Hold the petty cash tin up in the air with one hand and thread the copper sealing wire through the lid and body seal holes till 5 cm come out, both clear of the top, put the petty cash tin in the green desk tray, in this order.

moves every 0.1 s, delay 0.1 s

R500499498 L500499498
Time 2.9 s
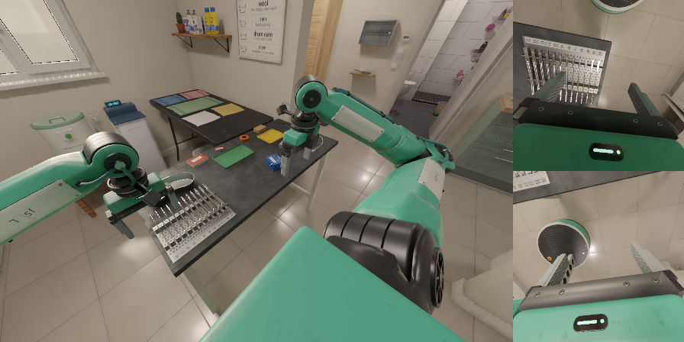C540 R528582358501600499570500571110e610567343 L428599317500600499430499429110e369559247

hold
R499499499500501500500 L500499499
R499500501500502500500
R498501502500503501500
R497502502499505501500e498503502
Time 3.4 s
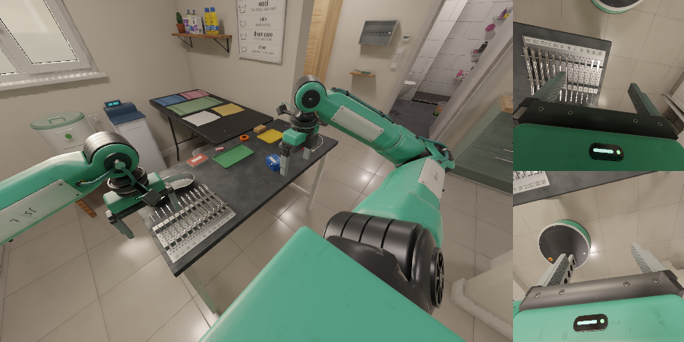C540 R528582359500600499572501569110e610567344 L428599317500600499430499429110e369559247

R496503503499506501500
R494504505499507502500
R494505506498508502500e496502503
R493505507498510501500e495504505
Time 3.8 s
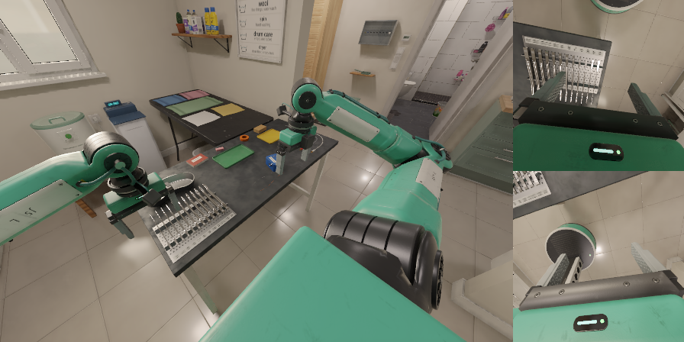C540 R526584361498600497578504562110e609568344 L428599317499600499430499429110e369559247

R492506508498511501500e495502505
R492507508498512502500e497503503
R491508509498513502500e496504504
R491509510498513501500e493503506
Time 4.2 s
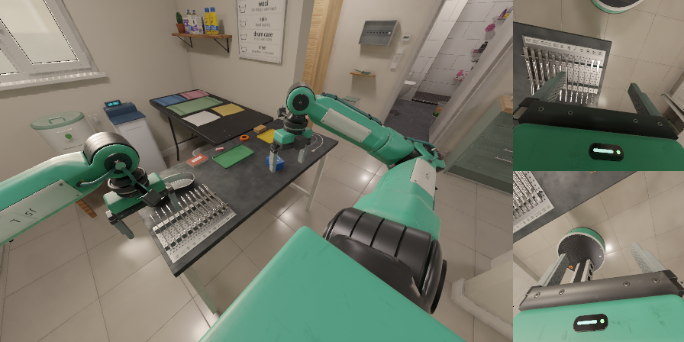C540 R522588365495600494588507547110e607569346 L428599317499600499430499429110e369559247

R490509512498514501500e493501506
R490510512497515501500e495501505
R490511512497516501500e493501506
R489512513498516500500e492501507
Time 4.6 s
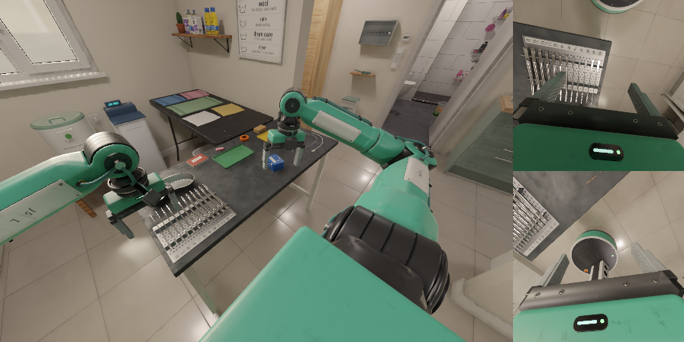C540 R518593371493599490596510526110e605571348 L428599317499600499430499429110e369559247

R490512514498517500500e493501506
R490513514498517500500e493501506
R491514514499517499500e494499506
R492513515499517499500e493499506
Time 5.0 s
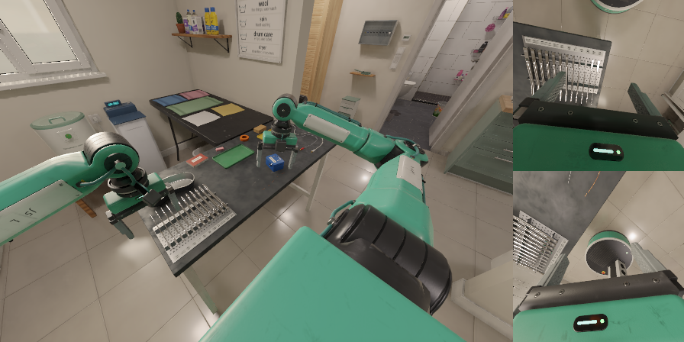C540 R513599378491599489600509500110e601571351 L428599317499600499430499429110e369559247

R493513515499517499500e491499507
R494513515500517498500e491500507
R494512515500517498500e491499507
R495513515500517498500e493497506
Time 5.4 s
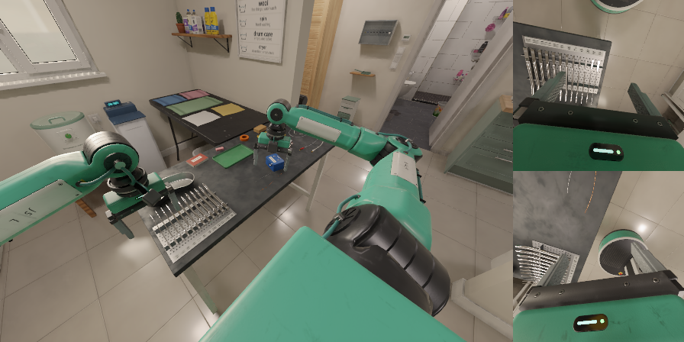C540 R510605385492599490596505474110e599570353 L428598317499600499430499429110e369559247

R497513515501516498500e492498506
R498512515501515498500e494497505
R499511515501515497500e494498505
R500509514501514497500e494497505
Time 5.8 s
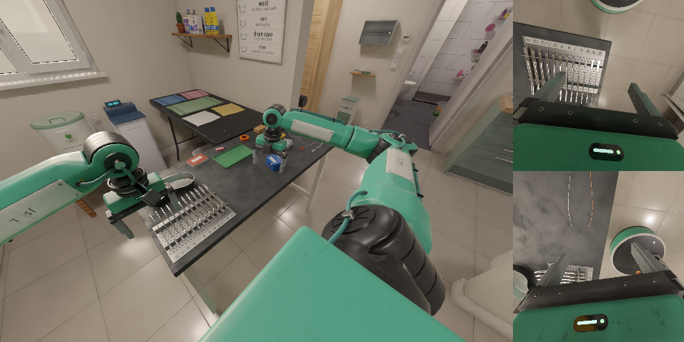C540 R509611393493599492587502451110e596568356 L428599317499600499430499429110e369559247

R501509513502514498500e495497504
R502508513502513498500e495497504
R503508512502512498500e495496504
R503506512502511498500e496498503
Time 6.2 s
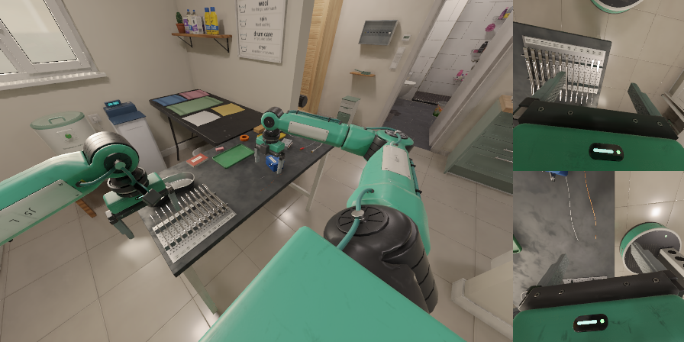C540 R514619400496600495575500433110e598569358 L432602318499600499429499429110e373562248

R504505510502509498500e496497503
R504505509502508498500e496498503
R504503507502508499500e496498503
R503503505501507499500e497499502
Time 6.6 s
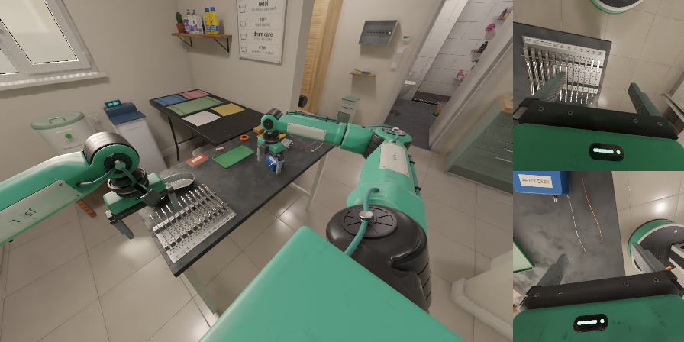C540 R515622405499600498564499423110e597568359 L432602318499600499429499429110e373563248

R502501504501505499500e496498503
R502501503501503499500
hold
R501499500
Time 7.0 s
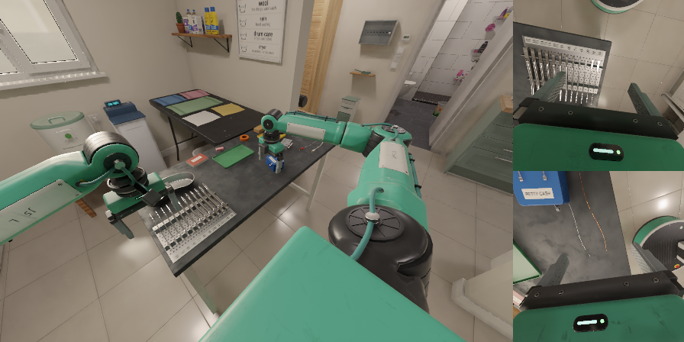C540 R516623407500600499559500419110e597566359 L432602318499600499429499429110e373562248

R500499499
hold
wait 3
R500498498
R500497497
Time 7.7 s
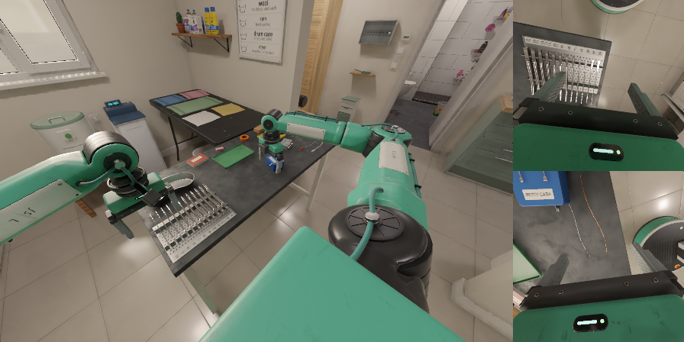C540 R516623407500600500559500419110e597566359 L432602318499600499429499429110e373562248

hold
hold
R501499499500501500460
R504500502500501500460 L501500501500498498500
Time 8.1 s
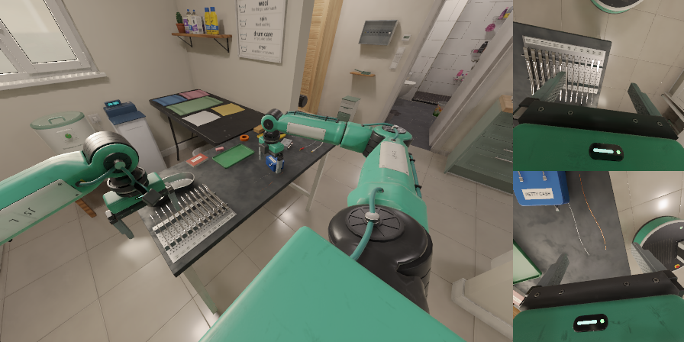C540 R516622407500600500559500419110e597566359 L432602318499600499429499429110e373562248

R508502506501500500460 L502501505501494494496
R514505513501500500460 L503503511501489489500
R521508520500500500460 L504505517501484484496
R526510525500500500472 L506507522501480480500
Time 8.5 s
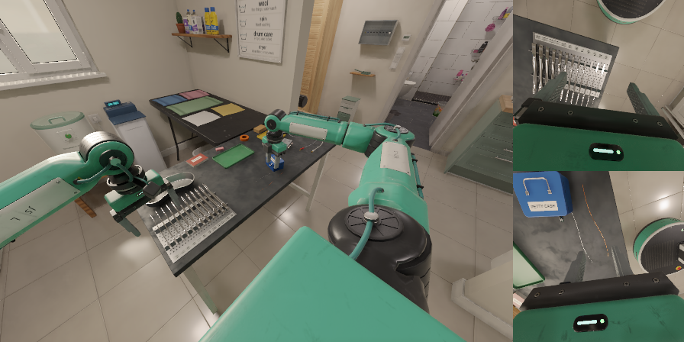C540 R517621411500600500559500419035e593563358 L429600321512599500440508421102e369562247

R528510527 L507507525502478478497
R527511526 L506506526502477477500
R525514522 L505505526502477477496
R518519516 L504505527502477477500
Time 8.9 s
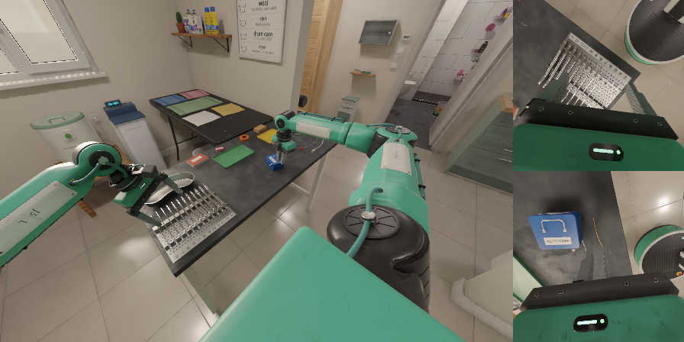C540 R533630423500600500558500419018e599566357 L436606333542590511475524406095e373578246

R510524509 L504505527502477477496
R504529503 L504505527502477477500
R501530500 L503504527502477478496
R500529498 L503504528502476477500
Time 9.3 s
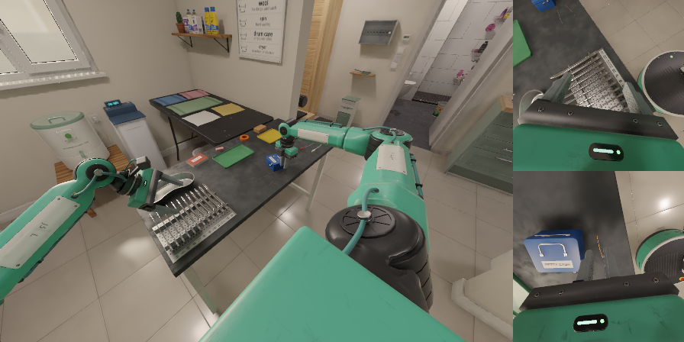C540 R537642427500600500558500419018e598568358 L438609346563571532518527405087e376591243

R500525498 L502504528502476477497
R500518499 L501504528502477478500
R500512499 L501504528502477478497
R500506499 L500503525502479479500
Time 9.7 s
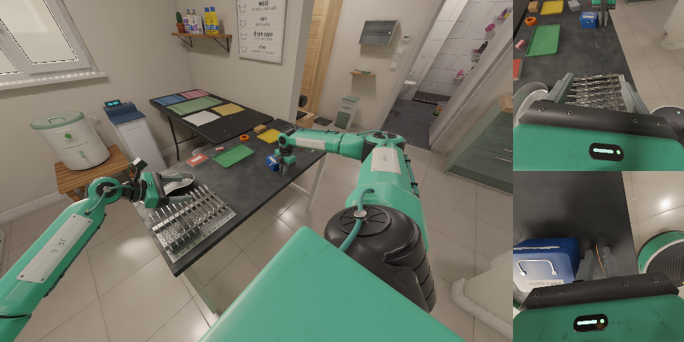C540 R537653427500600500558500419018e596571359 L439611359567548557557515419081e380605240

R500506498 L500503520502483482500
L500502515502487488500
L501501509501493494500
L501500503500497497500
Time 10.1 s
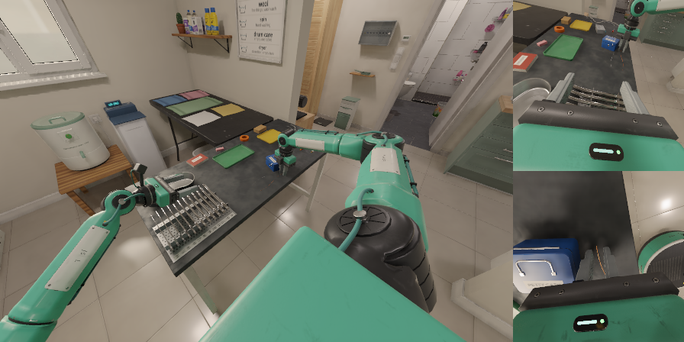C540 R533650428500600500558500419018e592569359 L434609367561531573576501435081e383611238

hold
hold
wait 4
L500498499
hold
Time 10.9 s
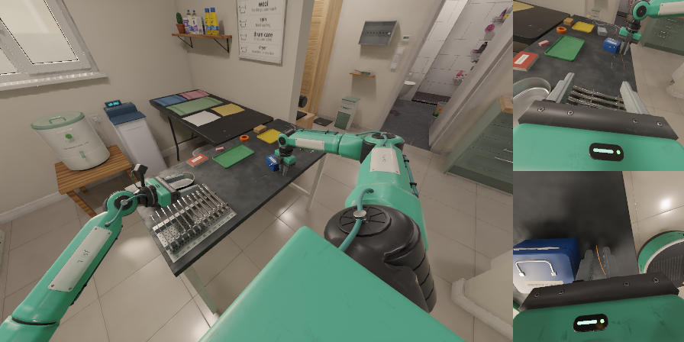C540 R533650427500600500558500419018e591569359 L435610368560530574577500437081e383612238

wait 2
R500505499
R500504499
R500503498
R500502498501500500482
hold
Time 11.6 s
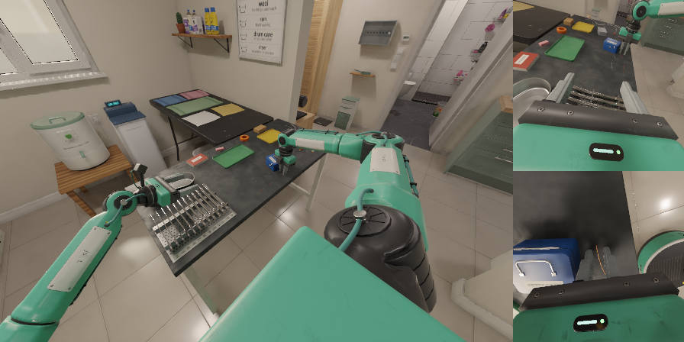C540 R533649427500600500558500419018e591569359 L434609368560531574577500437081e383612238

hold
hold
hold
hold
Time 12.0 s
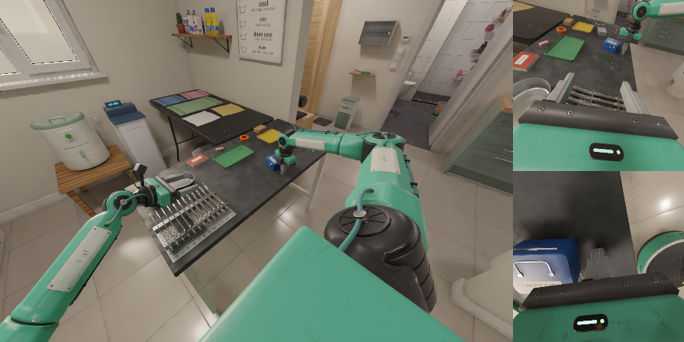C540 R533649427500600500558500419000e592569359 L434609368560531574577500437081e383612238

hold
hold
hold
hold
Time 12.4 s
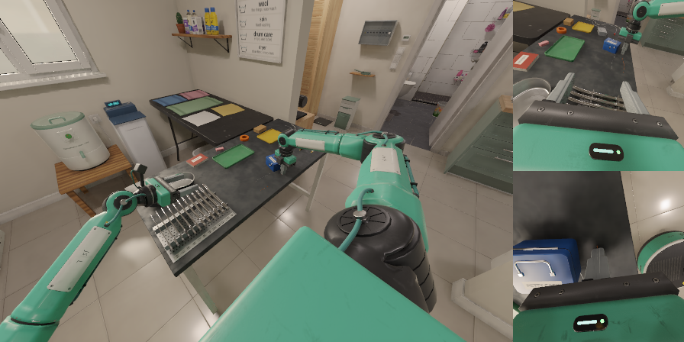C540 R533649427500600500558500419000e592569359 L434609367560531574577500437081e383612238

hold
hold
hold
hold
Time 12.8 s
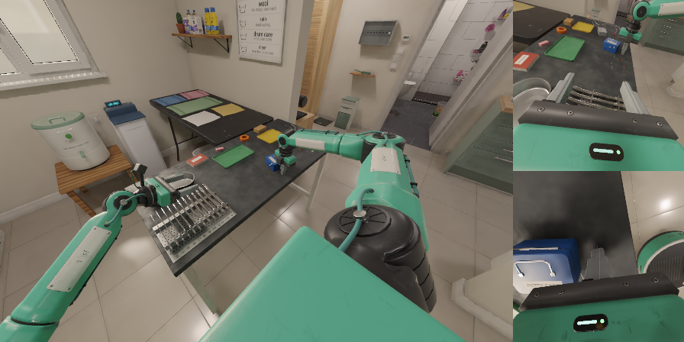C540 R533649427500600500558500419000e592569359 L434609367560531574577500437081e383612238

R499502499
R499500499
R499496499
R499488499
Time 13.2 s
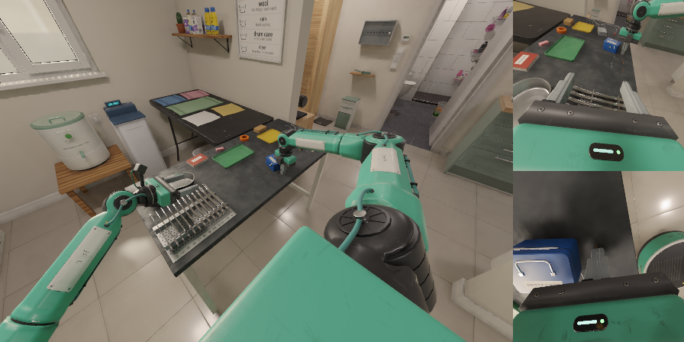C540 R533649427500600500558500419000e592569359 L434609367560531574577500437081e383612238

R500474499
R499463499e503490499
R494458498500499500500e500490501
R486459497
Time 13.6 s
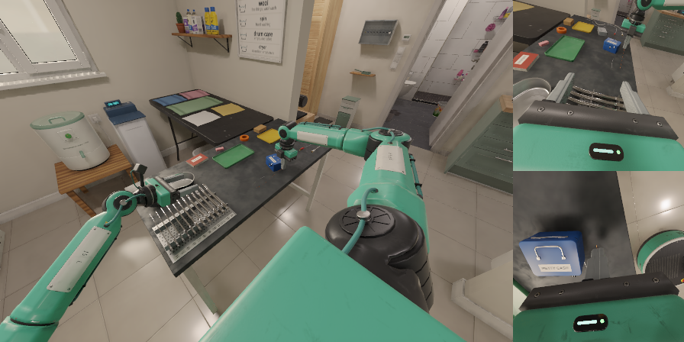C540 R537641427500600501558501419000e598569358 L439612368561531573577500436081e387615238

R473466495500498500500
R461473494500496500500
R453478492500495500500
R449480492500495500500
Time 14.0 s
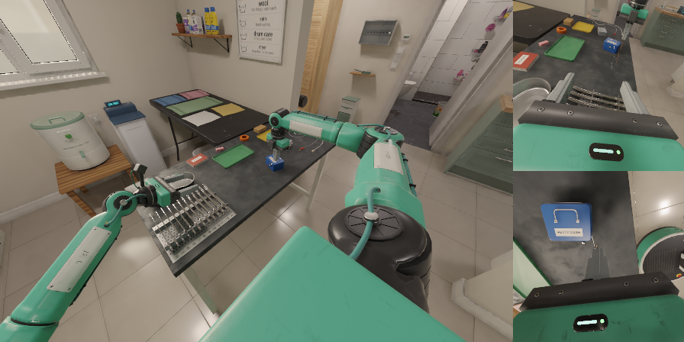C540 R519624425500600500562500422000e589565361 L434609367561531574577500437081e383612237

R447481491500495500500
R447481491500496500500
R447481492500495500500e458502516
R447481492500495500500
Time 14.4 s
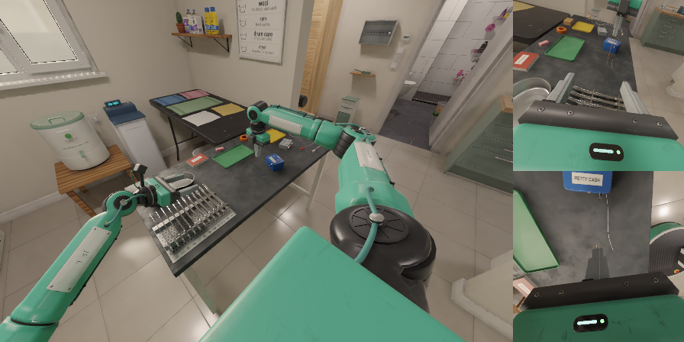C540 R500619422500600500568500426000e579572368 L439613368561531573577500436081e387615238

R448481491501495500500
R451483489501496500500
R456486485500496501500
R463490482
